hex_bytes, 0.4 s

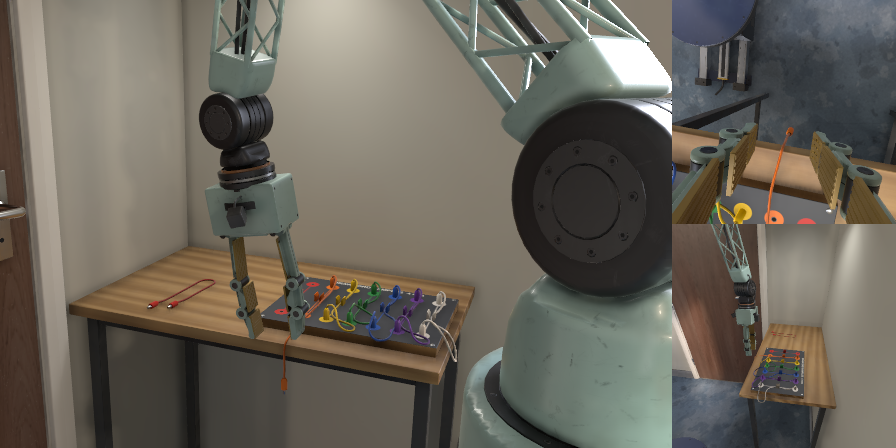R -87 433 996, 18 98 0, -92 17 34, 64. Base. Camera 1284, 1 25 97, 100 -3 0

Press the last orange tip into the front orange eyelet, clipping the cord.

82E82F8AD7FD788814D4B800800800
